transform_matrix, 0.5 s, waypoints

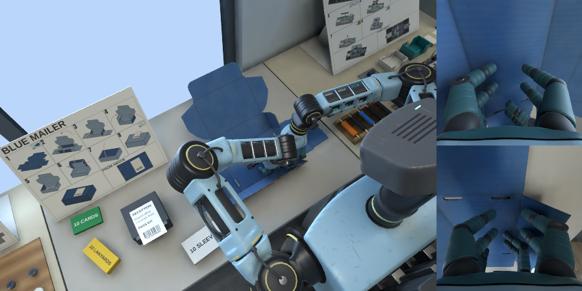R 388 -76 815, 0 22 -97, -100 0 0, 39, tips 18 -28 131, 19 27 131, -19 27 131, -19 -28 131. L 420 1 809, 41 -1 -91, 91 -3 41, 39, tips 19 27 131, 19 -28 131, -19 -28 131, -19 28 131. Base. Camera 22 344 1752, 48 -22 -85, -51 -86 -6
right matrix: -0.004 -1.000 -0.002 0.388 -0.975 0.003 0.224 -0.076 -0.224 0.003 -0.975 0.815; gripper: 0.039; thumb: 0.018 -0.028 0.131; index: 0.019 0.027 0.131; middle: -0.019 0.027 0.131; ring: -0.019 -0.028 0.131
left matrix: 0.034 0.909 0.415 0.420 0.999 -0.030 -0.014 0.001 -0.001 0.415 -0.910 0.809; gripper: 0.039; thumb: 0.019 0.027 0.131; index: 0.019 -0.028 0.131; middle: -0.019 -0.028 0.131; ring: -0.019 0.028 0.131
base: 0.000 0.000 0.000

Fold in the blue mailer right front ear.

right matrix: 0.049 -0.997 -0.053 0.373 -0.967 -0.061 0.248 -0.086 -0.250 0.039 -0.967 0.879; gripper: 0.041; index: 0.019 0.028 0.132; middle: -0.019 0.029 0.131
left matrix: 0.033 0.907 0.419 0.419 0.999 -0.030 -0.015 0.001 -0.001 0.419 -0.908 0.798; gripper: 0.064; thumb: 0.019 0.028 0.131; index: 0.019 -0.053 0.132; middle: -0.019 -0.050 0.132
